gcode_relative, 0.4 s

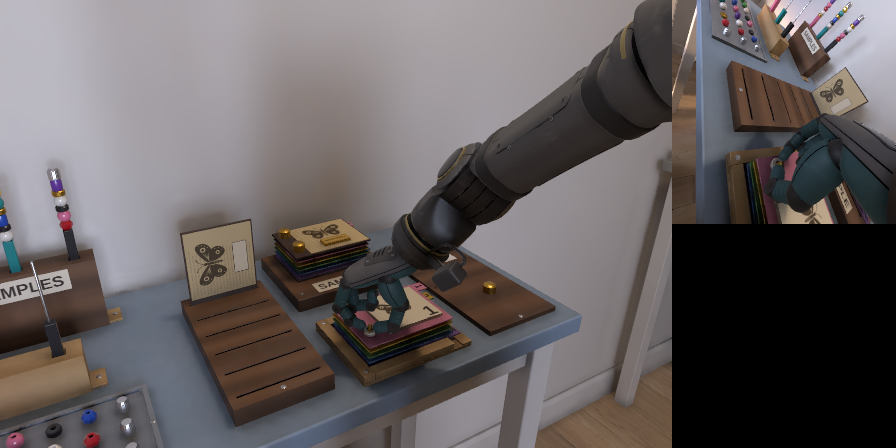R 446 -32 44, 0 0 -100, 81 58 0, 3, tips 15 27 91, 16 48 92, 5 38 54. Base. Camera 48 268 399, 77 -50 -40, -55 -84 -2

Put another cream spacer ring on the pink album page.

G91 G1 X0.0 Y0.0 Z0.0 A0.0 B0.0 C0.0 S8.6
M100 (thumb) -0.1 -5.9 0.6
M100 (index) -0.9 7.4 1.0
M100 (middle) 0.0 -0.5 1.5
